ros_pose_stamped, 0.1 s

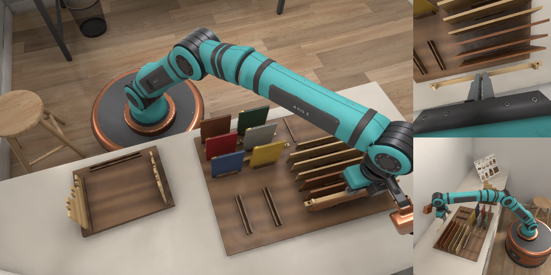R 919 301 172, 1 0 -100, 23 97 0, 5. Base. Camera 998 -154 930, -45 23 -86, 47 88 -1
pose: {position: {x: 0.9191, y: 0.3015, z: 0.1724}, orientation: {x: 0.116, y: 0.993, z: 0.000, w: 0.004}}
gripper: {position: 0.0047}
base: {forward: 0.0000, left: 0.0000, turn_left: 0.000}

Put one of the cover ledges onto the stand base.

pose: {position: {x: 0.8787, y: 0.2493, z: 0.2049}, orientation: {x: 0.112, y: 0.994, z: -0.001, w: 0.004}}
gripper: {position: 0.0004}
base: {forward: -0.0001, left: 0.0000, turn_left: 0.000}
